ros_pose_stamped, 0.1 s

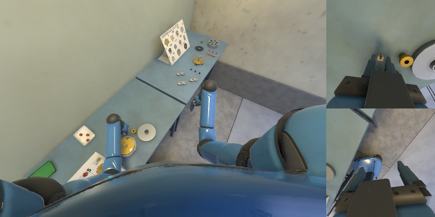R 475 -324 179, 0 0 -100, 0 -100 0, 94. L 440 226 30, 0 0 -100, -23 -97 0, 29. Base. Camera 97 -11 895, 50 -8 -86, -17 -99 0
right_pose: {position: {x: 0.4748, y: -0.3236, z: 0.1791}, orientation: {x: 1.000, y: 0.000, z: 0.001, w: 0.000}}
right_gripper: {position: 0.0940}
left_pose: {position: {x: 0.4405, y: 0.2256, z: 0.0303}, orientation: {x: 0.993, y: -0.118, z: 0.000, w: 0.000}}
left_gripper: {position: 0.0289}
base: {forward: 0.0000, left: 0.0000, turn_left: 0.000}

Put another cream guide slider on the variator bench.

right_pose: {position: {x: 0.4747, y: -0.3236, z: 0.1791}, orientation: {x: 1.000, y: 0.000, z: 0.001, w: 0.000}}
left_pose: {position: {x: 0.4301, y: 0.2216, z: 0.0627}, orientation: {x: 0.997, y: -0.083, z: 0.000, w: 0.000}}
base: {forward: -0.0001, left: 0.0001, turn_left: 0.000}
